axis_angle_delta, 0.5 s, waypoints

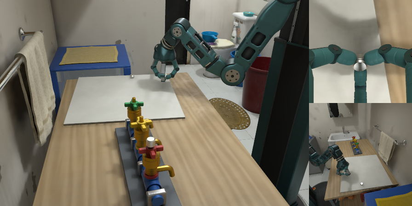R 340 -329 36, 1 0 -100, -34 94 -1, 15, tips 0 -16 135, 13 7 136, -14 8 135. Base. Camera 968 602 504, -47 -75 -46, -85 53 0

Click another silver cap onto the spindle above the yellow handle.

position: 11.4 13.5 6.3; rotation: 0.00 0.00 1.00 19.2; gripper: 0.0; thumb: 0.0 1.1 -0.7; index: -1.5 -0.9 -1.3; middle: 1.5 -0.8 -1.2
base: 0.0 0.0 0.0
